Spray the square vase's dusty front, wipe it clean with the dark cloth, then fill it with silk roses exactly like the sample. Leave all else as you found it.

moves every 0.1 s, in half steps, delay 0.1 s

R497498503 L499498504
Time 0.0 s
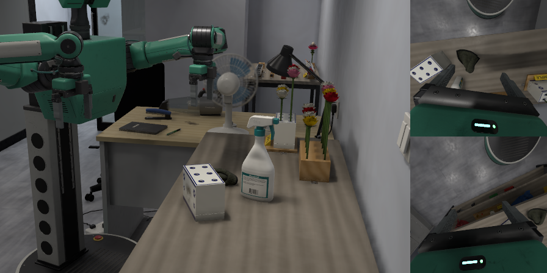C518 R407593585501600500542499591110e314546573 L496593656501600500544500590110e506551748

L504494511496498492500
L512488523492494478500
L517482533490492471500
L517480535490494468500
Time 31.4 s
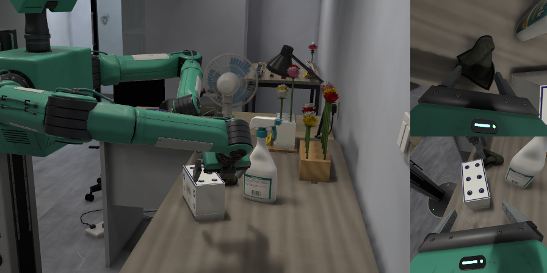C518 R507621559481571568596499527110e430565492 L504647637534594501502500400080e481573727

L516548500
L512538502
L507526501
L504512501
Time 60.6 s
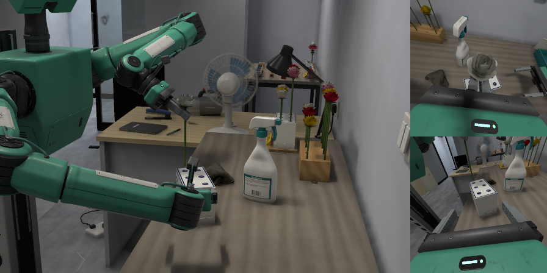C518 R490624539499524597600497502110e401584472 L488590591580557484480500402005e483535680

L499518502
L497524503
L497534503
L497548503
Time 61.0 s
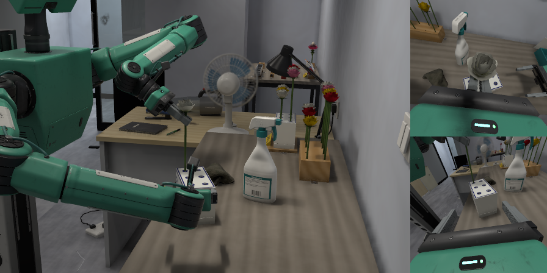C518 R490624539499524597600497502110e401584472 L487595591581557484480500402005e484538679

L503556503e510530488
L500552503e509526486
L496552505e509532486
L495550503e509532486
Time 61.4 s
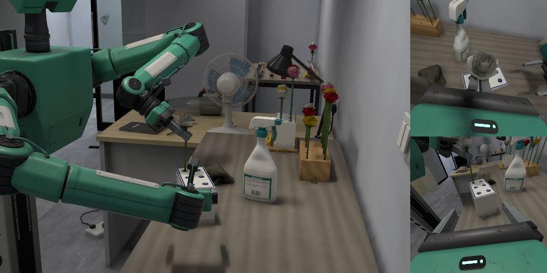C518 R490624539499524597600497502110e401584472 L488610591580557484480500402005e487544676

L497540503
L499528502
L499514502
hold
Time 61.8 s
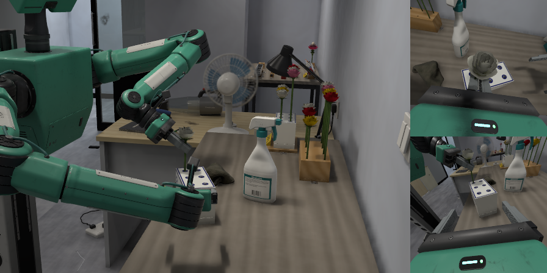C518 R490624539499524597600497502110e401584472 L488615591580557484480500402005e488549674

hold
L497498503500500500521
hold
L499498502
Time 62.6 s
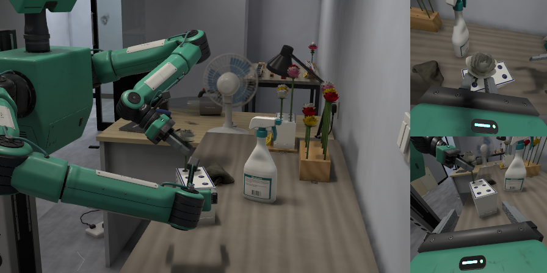C518 R490624539499524597600497502110e401584472 L487615591580558484480500402026e488548674

L461472509
L442456514
L440450523e490466494
L452450533e481442505
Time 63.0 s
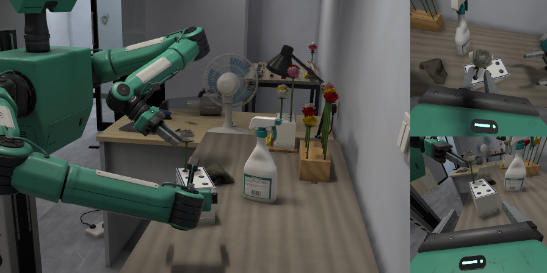C518 R490624539499524597600497502110e401584472 L477607594580557484480500402026e486543672

L481450551e480432543
L513456568500502500500e485452589
L546474572e494484617
L570490566499502502500e494506623
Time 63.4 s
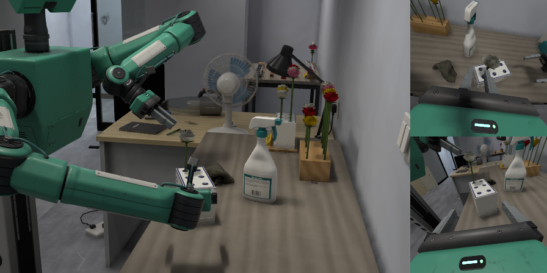C518 R490624539499524597600497502110e401584472 L481598608580557483479500402026e482533689

L581498559499502502500e493522621
L583498556500502500500e491538617
L582500555500502500500e486540608
L585502555500504500500e478532599
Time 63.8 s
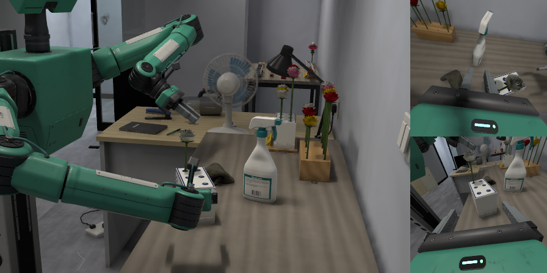C518 R490624539499524597600497502110e401584472 L498598619579558481477500403026e480540715

L586502553e474526588
L586504550500502500500e475528570
L587506546500502500500e478526557
R499498502 L589508546e480524549
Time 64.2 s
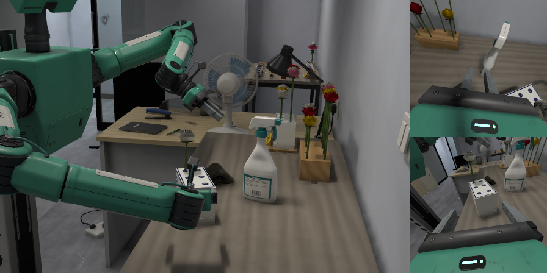C518 R490624539499524597600497502110e401584472 L520599631579558480475500403026e474545732

L589510543498502499500e484522538
L589512540498504499500e487520531
L590512539e493518520
L591512537500502500500e499518510
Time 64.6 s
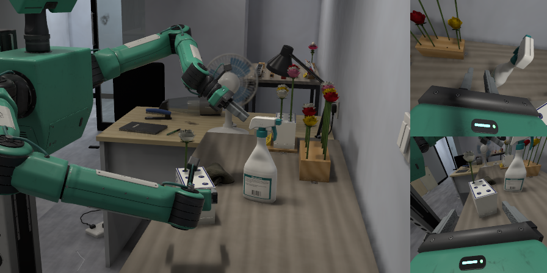C518 R490624539499524597600497502110e401584472 L538602639578558478473500404026e471549739

L591512537500502500500e503516503
L590514536500502500500e505512497
L590512536e509508489
L591512534498502499500e513510485
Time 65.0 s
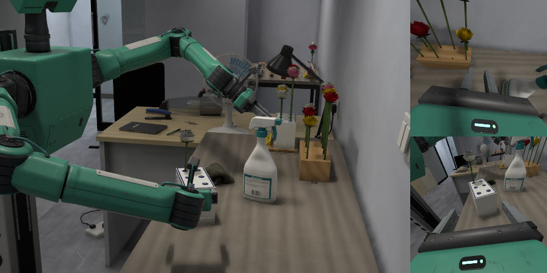C518 R490624539499524597600497502110e401584472 L560606647578559477472500404026e472552739

L590512533498504499500e518512478
L588516529e522512471
L574522515
L561528499
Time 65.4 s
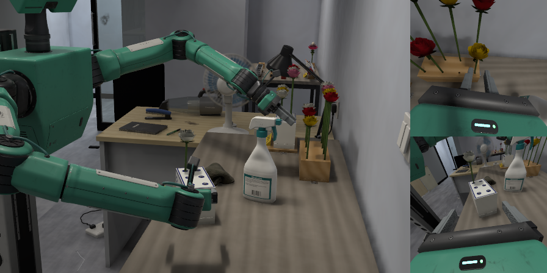C518 R490624540499524597600497502110e401584472 L579610653577559476470500405026e475555734

L551532488
L547534484
L536526485e524516455
L523516491e517506464
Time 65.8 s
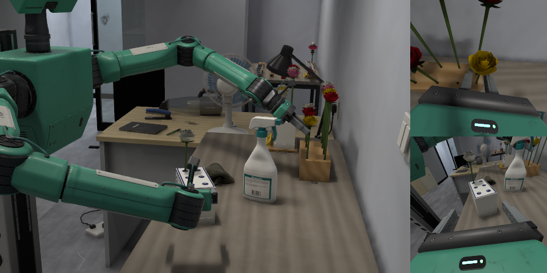C518 R490624539499524597600497502110e401584472 L591618650577559475470500405026e481559725

L510508498e509504479
L500500500e505506491
hold
L497498500500500500474
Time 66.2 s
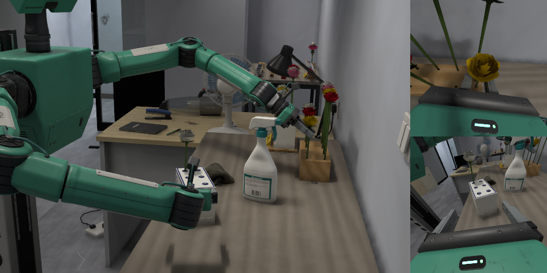C518 R490624539499524597600497502110e401584472 L592619650577559476470500405026e482559723

hold
hold
L498498506501500498500
hold
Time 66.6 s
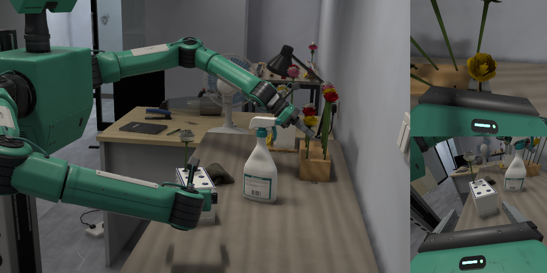C518 R490624539499524597600497502110e401584472 L592619649577558475469500405004e482559723

hold
L499482504
L501462506503500500508
L501434506
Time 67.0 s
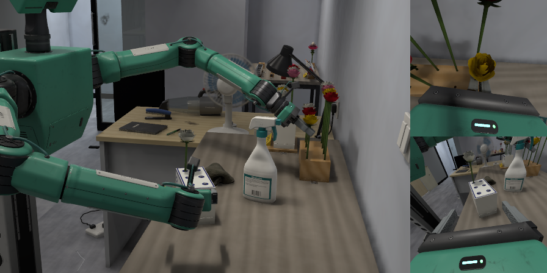C518 R490624539499524597600497502110e401584472 L592615649577558475469499405004e481558723

L498416506e493458496
L486412498500498500508
L471420491
L447438476503498500500
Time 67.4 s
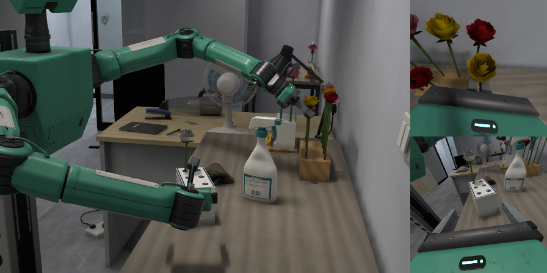C518 R490624539499524597600497502110e401584472 L587595648578558476471500404005e479549725

L424456463500496500500
L415462458500494500500e488470505
L415464458500494500500e490470499
L414466457500496500500e491470495
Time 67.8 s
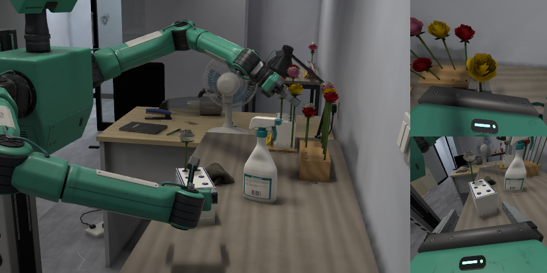C518 R490624539499524597600497502110e401584472 L571588640579558479474501403005e475542728

L412472455500496500500
L412476455499496502500
L413480454499496502500
L412486453500496500500e503472469
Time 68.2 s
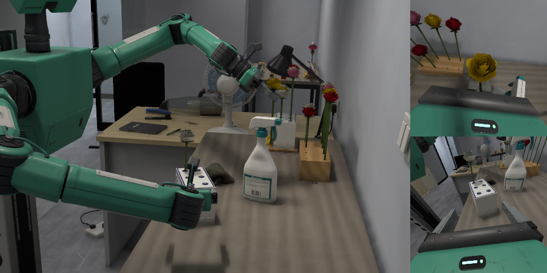C518 R490624539499524597600497502110e401584472 L552583630579558481477500403005e474537726

L412492450500494500500
L413496448502494501500
L416500448502496501500
L420502443500496500500e512476439
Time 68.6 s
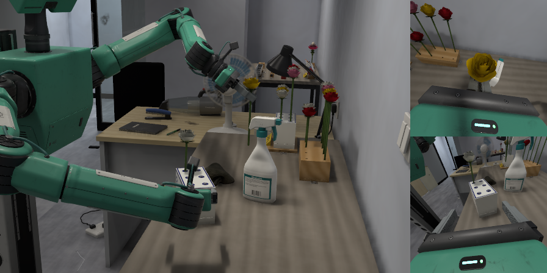C518 R490624539499524597600497502110e401584472 L531582617580558485481500402005e475531717

L421502439500494500500e512474427
L423504436500494500500e513478419
L426506433500496500500e512484414
L427506431500496500500e509486408
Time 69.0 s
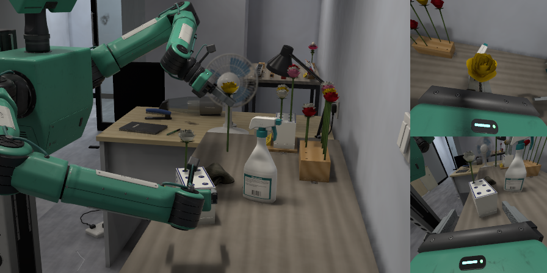C518 R490624539499524597600497502110e401584472 L516583604581558488485500401005e477525700

L430508431500496500500e505490403
L430508431500496500500e501492402
L430508431500494500500e496496398
L430508431e491500399
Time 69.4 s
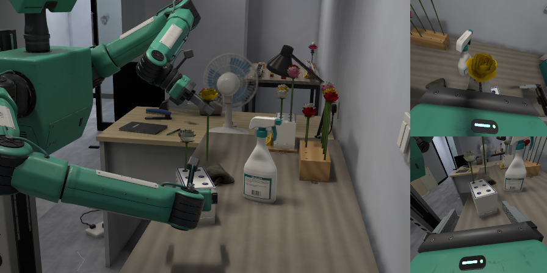C518 R490624539499524597600497502110e401584472 L500586588581558491489500401005e477523678

L433510437498496499500e487502406
L457512461
L485514487
L497510503
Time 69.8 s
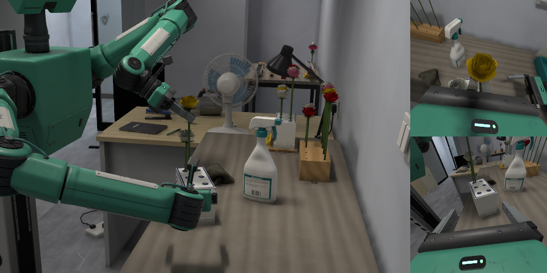C518 R490624539499524597600497502110e401584472 L491589578582557492491500400005e475523664

hold
hold
hold
L499498502
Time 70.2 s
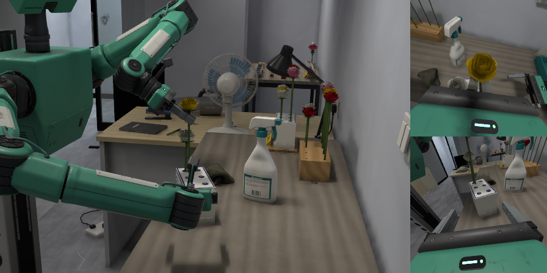C518 R490624539499524597600497502110e401584472 L491589578581557492490500400005e476524664

hold
L500504503
L497514503
L497520503
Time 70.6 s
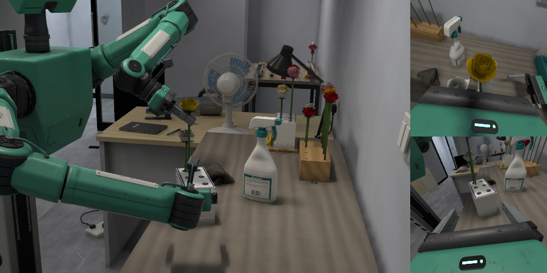C518 R490624539499524597600497502110e401584472 L491592578581557492490500400005e476525664

L499522502
L499528502
L497540503
L497548503
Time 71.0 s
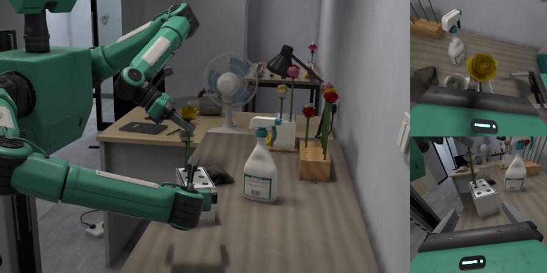C518 R490624539499524597600497502110e401584472 L491598578581557492490500400005e478529661

L499550504e508526481
L499552504
L497552503500500500500
L497546503
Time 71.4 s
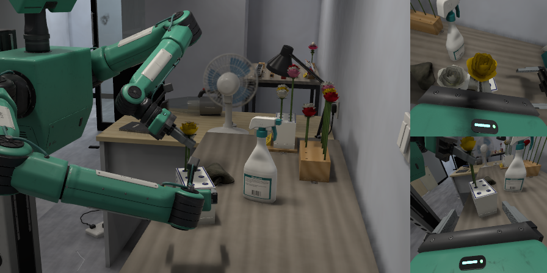C518 R490624539499524597600497502110e401584472 L491610578581557492490500400005e480535658

L499532502
L497520503
hold
hold
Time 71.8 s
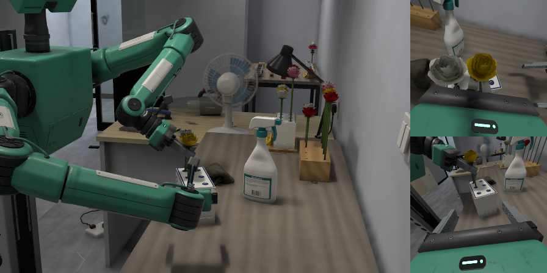C518 R490624539499524597600497502110e401584472 L491615578581557492490500400005e481538656

L500498503
hold
hold
L499498502500500500521
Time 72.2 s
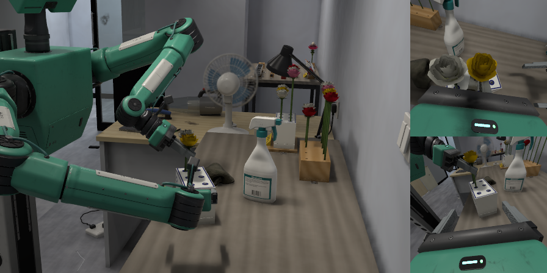C518 R490624539499524597600497502110e401584472 L491615578581558492490500400005e481538656

hold
hold
hold
L497496503
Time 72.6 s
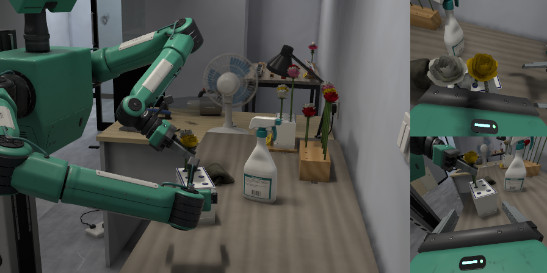C518 R490624539499524597600497502110e401584472 L491615578581558492490500400026e481538656

L492494504
L483488504
L459472505e488480490
L438456508
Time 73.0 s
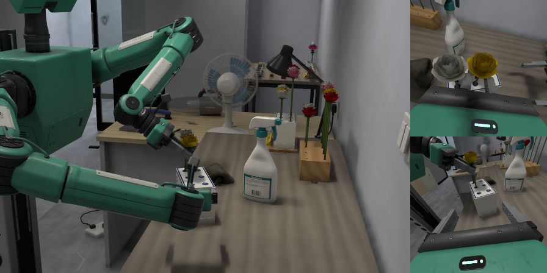C518 R490624539499524597600497502110e401584472 L487612578581558492490500400026e479536655

L432452519
L436456533
L447464557502498501500
L459470580e498472546
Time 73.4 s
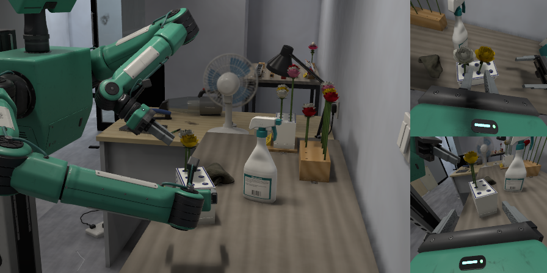C518 R490624539499524597600497502110e401584472 L472602588581558493491500400026e477529657

L481478588500498503500e505476566
L505486588e510486581
L536494582500498503500e513498597
L558500577e513506610
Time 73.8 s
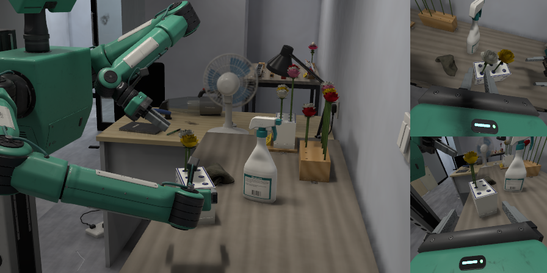C518 R490624539499524597600497502110e401584472 L474600604580559493491500400026e479525675

L569502573500498503500e506510617
L574502574e500514619
L574500574e492518619
L572500573499498502500e488522615
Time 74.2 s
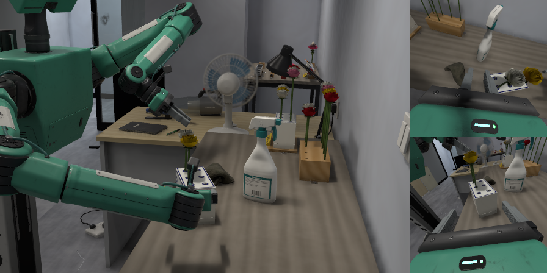C518 R490624539499524597600497502110e401584472 L491600620580560494492500400026e478528702

L572502573e482524610
L575502573500498503500e475526602
L575502573e471528598
L572502573e467528590
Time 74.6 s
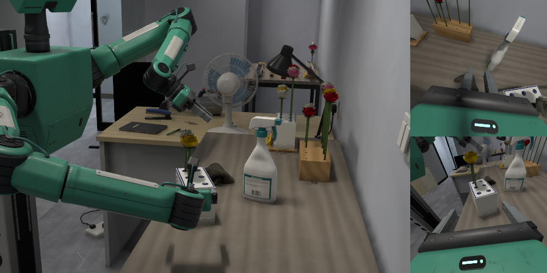C518 R490624539499524597600497502110e401584472 L508601636578562495493500400026e473534725

L572500573500500500500e466528581
L575500573499498502500e468530570
L572502573e469530562
L573502571e473542558
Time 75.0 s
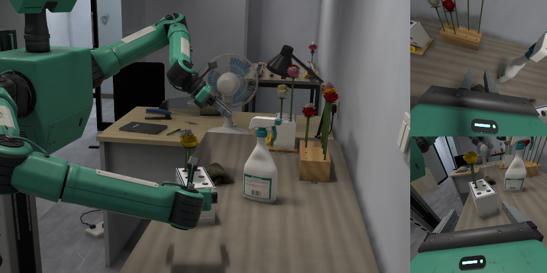C518 R490624539499524597600497502110e401584472 L525602652578563495494500400026e465540742

L573500571502500501500e476548550
L573502571500498503500
L572502570
L573502569
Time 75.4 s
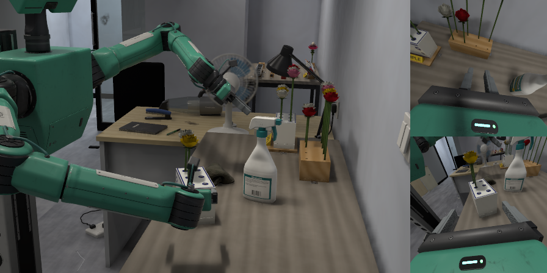C518 R490624540499524597600497502110e401584472 L542603668577564496495500400026e459548752

L576502568500498500500
L578502565500498503500
L581504562
L581506559
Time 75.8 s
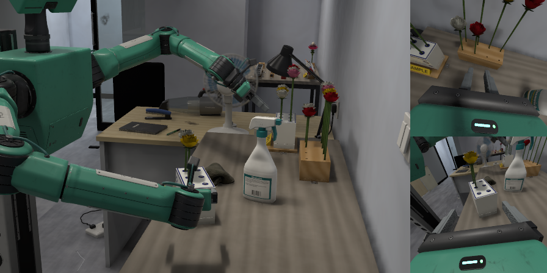C518 R490624540499524597600497502110e401584472 L560604683576565497496500400026e458552754

L580508557500498500500
L583508554
L586508550500500500500
L584510546500500500500
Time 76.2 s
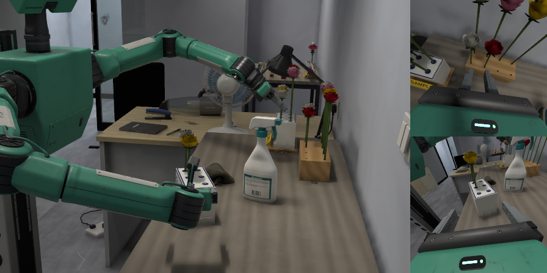C518 R490624540499525597600497502110e401584472 L579606695575566497497500400026e463554751

L571520533500498500500
L558530515
L551538504
L548540498e539516450
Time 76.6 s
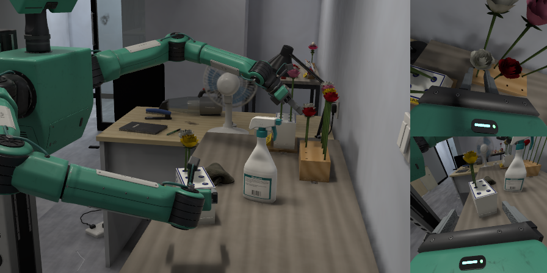C518 R490624540499525597600497502110e401584472 L594613700575567498497500400026e470558742

L537530497e534514456
L521518497
L507510498
hold
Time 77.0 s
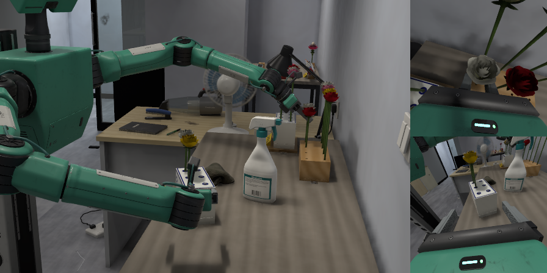C518 R490624540499524597600497502110e401584472 L600619700575566498497500400026e475560737

hold
L497498500500500500474
hold
hold
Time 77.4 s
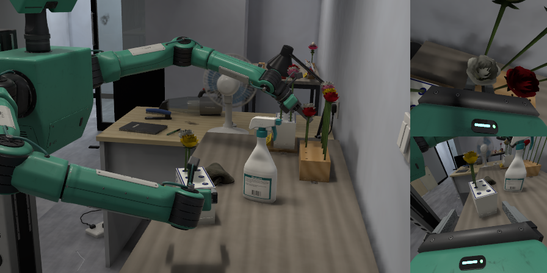C518 R490624539499524597600497502110e401584472 L600619699575566498497500400005e475560736

hold
hold
hold
hold
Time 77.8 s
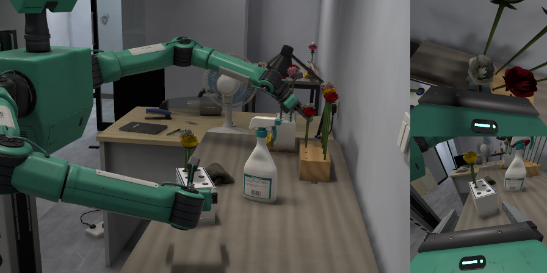C518 R490624539499524597600497502110e401584472 L600619699575566497497499400004e475560737

L496482505503500500508
L498462506
L499434504
L497412500503500500508
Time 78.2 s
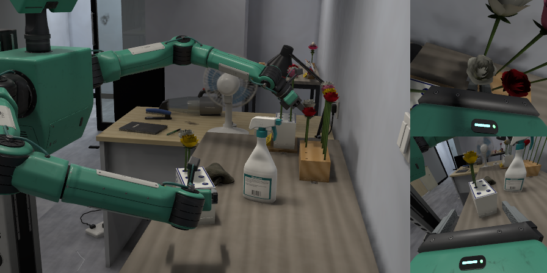C518 R490624540499524597600497502110e401584472 L600611699575566497497499400005e474558737

L485412493
L471426481
L449446465e481466513
L429462448e477468518
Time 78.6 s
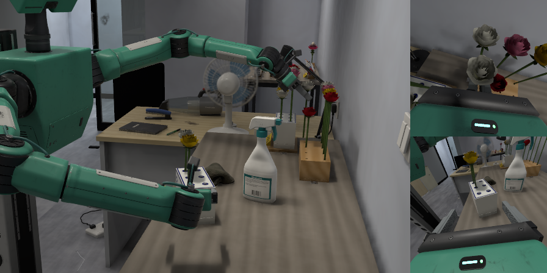C518 R490624540499524597600497502110e401584472 L594595695575566498497500400005e470550740

L418468442e476472519
L417470441499498502500
L418472439
L421474439
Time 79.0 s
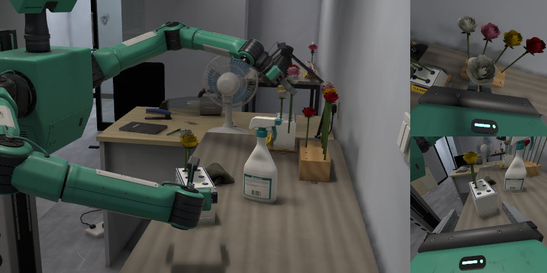C518 R490624540499524597600497502110e401584472 L576588682575566499498500400005e465545745

L423476436
L424478432e500476487
L428482427
L432482425500498500500
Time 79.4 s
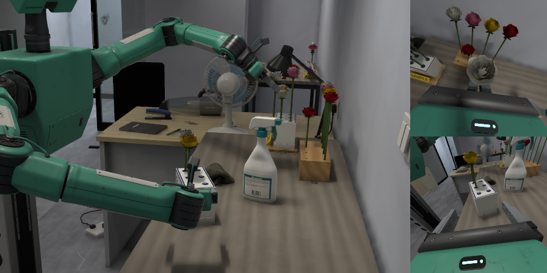C518 R490624540499524597600497502110e401584472 L560583667575566499498500400005e464540744

L436486423
L440488422e520470454
L444492417e522468445
L447494414e526472438
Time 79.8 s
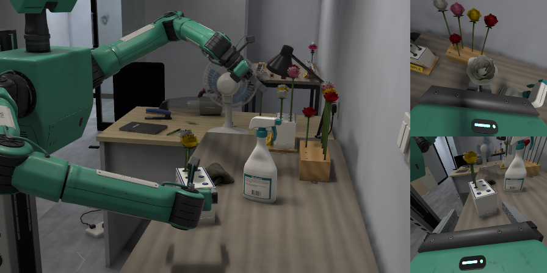C518 R490624540499524597600497502110e401584472 L547581650575566499499500400005e467534735

L449496411e529476431
L451498409500500500500e530476423
L452500411e527478421
L452498411e524480415
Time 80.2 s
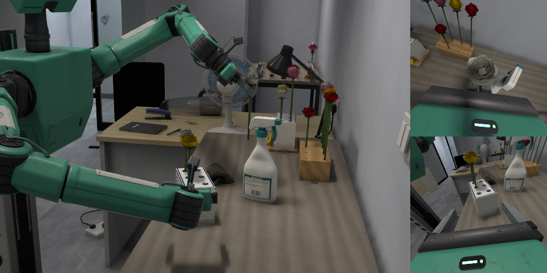C518 R490624539499524597600497502110e401584472 L536581629575566499499500400005e473528719

L452500411500498500500e522484411
L451500409e519486409
L448500412e515488411
L447502414e510490410
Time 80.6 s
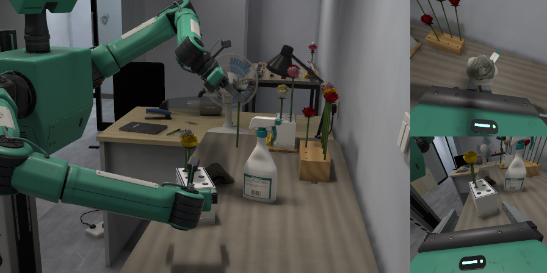C518 R490624539499524597600497502110e401584472 L525582609575566500500500400005e477524700

L445504416e507492407
L443508419498500499500e504496407
L442508420e499498408
L440510422
